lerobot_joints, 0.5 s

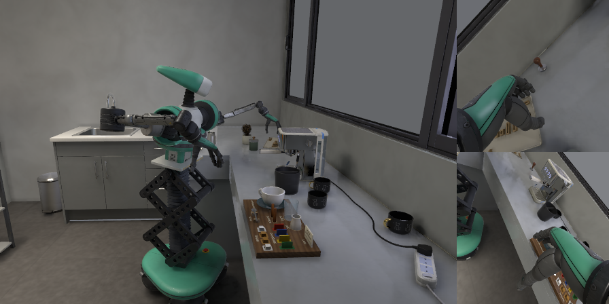R joints 70 116 -57 113 136 -74 -63, 329 -423 1041, 0 0 -100, 51 86 0, 96, tips 15 -12 123, 21 106 124, 4 106 125, -13 107 122, -28 104 102. L joints -32 71 63 82 84 -74 -16, 390 665 995, 1 -5 -100, -99 -17 -1, 60, tips 15 -9 124, 21 -84 126, 4 -84 125, -12 -85 122, -27 -87 109. Torso joints 236. Base. Camera 789 -1452 1395, -32 91 -25, 94 33 1
{"right_j1.pos": 70.0, "right_j2.pos": 116.0, "right_j3.pos": -57.1, "right_j4.pos": 112.8, "right_j5.pos": 136.2, "right_j6.pos": -74.0, "right_j7.pos": -63.1, "right_grip.pos": 100, "right_thumb_x.pos": 15.0, "right_thumb_y.pos": -12.1, "right_thumb_z.pos": 123.1, "right_index_x.pos": 21.1, "right_index_y.pos": 105.7, "right_index_z.pos": 124.2, "right_middle_x.pos": 4.0, "right_middle_y.pos": 106.3, "right_middle_z.pos": 125.3, "right_ring_x.pos": -12.5, "right_ring_y.pos": 106.7, "right_ring_z.pos": 121.6, "right_little_x.pos": -28.1, "right_little_y.pos": 104.4, "right_little_z.pos": 102.2, "left_j1.pos": -31.8, "left_j2.pos": 71.0, "left_j3.pos": 63.3, "left_j4.pos": 81.8, "left_j5.pos": 84.3, "left_j6.pos": -73.7, "left_j7.pos": -15.7, "left_grip.pos": 63, "left_thumb_x.pos": 14.9, "left_thumb_y.pos": -9.0, "left_thumb_z.pos": 124.5, "left_index_x.pos": 20.7, "left_index_y.pos": -84.0, "left_index_z.pos": 125.8, "left_middle_x.pos": 3.7, "left_middle_y.pos": -84.5, "left_middle_z.pos": 125.1, "left_ring_x.pos": -12.4, "left_ring_y.pos": -85.0, "left_ring_z.pos": 121.7, "left_little_x.pos": -27.2, "left_little_y.pos": -87.2, "left_little_z.pos": 109.2, "t1.pos": 235.7, "forward.pos": 0.0, "left.pos": 0.0, "turn_left.pos": 0.0}

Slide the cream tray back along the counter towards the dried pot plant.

{"right_j1.pos": 70.0, "right_j2.pos": 116.0, "right_j3.pos": -57.1, "right_j4.pos": 112.9, "right_j5.pos": 136.2, "right_j6.pos": -74.0, "right_j7.pos": -63.0, "right_grip.pos": 100, "right_thumb_x.pos": 14.9, "right_thumb_y.pos": -12.0, "right_thumb_z.pos": 123.1, "right_index_x.pos": 21.1, "right_index_y.pos": 105.6, "right_index_z.pos": 124.2, "right_middle_x.pos": 3.9, "right_middle_y.pos": 106.3, "right_middle_z.pos": 125.3, "right_ring_x.pos": -12.6, "right_ring_y.pos": 106.7, "right_ring_z.pos": 121.6, "right_little_x.pos": -28.2, "right_little_y.pos": 104.3, "right_little_z.pos": 102.2, "left_j1.pos": -34.0, "left_j2.pos": 66.9, "left_j3.pos": 69.0, "left_j4.pos": 97.6, "left_j5.pos": 81.1, "left_j6.pos": -79.4, "left_j7.pos": -4.4, "left_grip.pos": 63, "left_thumb_x.pos": 14.9, "left_thumb_y.pos": -8.7, "left_thumb_z.pos": 124.5, "left_index_x.pos": 20.6, "left_index_y.pos": -84.0, "left_index_z.pos": 125.8, "left_middle_x.pos": 3.7, "left_middle_y.pos": -84.4, "left_middle_z.pos": 125.1, "left_ring_x.pos": -12.4, "left_ring_y.pos": -85.2, "left_ring_z.pos": 121.7, "left_little_x.pos": -27.2, "left_little_y.pos": -86.6, "left_little_z.pos": 109.3, "t1.pos": 235.6, "forward.pos": -0.1, "left.pos": -0.2, "turn_left.pos": 0.0}
